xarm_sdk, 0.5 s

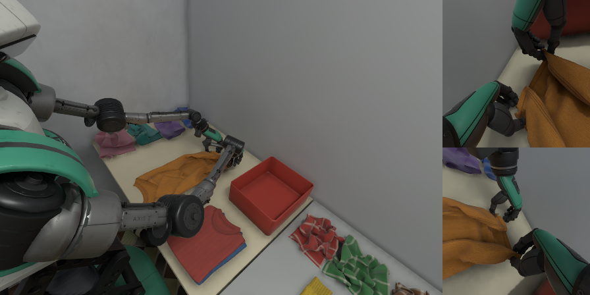R 628 -46 52, 0 -1 -100, 78 62 -1, 0, tips 16 42 123, 21 57 125, 4 57 125, -13 52 122, -27 54 109. L 659 96 15, -3 2 -100, -82 57 4, 30, tips 15 -24 124, 21 -68 125, 4 -70 125, -13 -71 122, -28 -73 109. Base. Camera 110 -499 707, 55 54 -63, 74 -67 8
right.set_servo_cartesian([628.1, -45.7, 52.1, -179.6, 0.6, 128.6])
right.set_gripper_position(4)
right.move_thumb(15.9, 42.0, 122.7)
right.move_index(20.9, 57.5, 125.3)
right.move_middle(4.4, 57.3, 124.9)
right.move_ring(-12.5, 51.7, 121.5)
right.move_little(-27.2, 54.2, 109.4)
left.set_servo_cartesian([659.0, 96.3, 14.7, 177.8, -0.2, -124.6])
left.set_gripper_position(266)
left.move_thumb(15.0, -23.9, 124.3)
left.move_index(20.8, -68.0, 124.6)
left.move_middle(4.0, -69.8, 124.7)
left.move_ring(-12.8, -70.9, 121.6)
left.move_little(-27.7, -72.8, 109.5)
base.move(0.0, 0.0, 0.0)

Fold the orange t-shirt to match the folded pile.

right.set_servo_cartesian([628.9, -45.6, 51.5, -179.6, 0.5, 128.6])
right.set_gripper_position(0)
right.move_thumb(16.9, 55.1, 117.5)
right.move_index(20.3, 47.5, 121.4)
right.move_middle(4.6, 52.6, 122.9)
right.move_little(-27.0, 54.1, 109.4)
left.set_servo_cartesian([657.9, 97.6, 11.2, 177.4, -0.4, -124.5])
left.set_gripper_position(49)
left.move_thumb(16.4, -43.3, 119.3)
left.move_index(20.8, -60.6, 122.9)
left.move_middle(4.1, -65.2, 124.0)
left.move_ring(-12.8, -65.1, 121.6)
left.move_little(-27.7, -66.9, 109.4)
base.move(0.0, -0.2, 0.0)
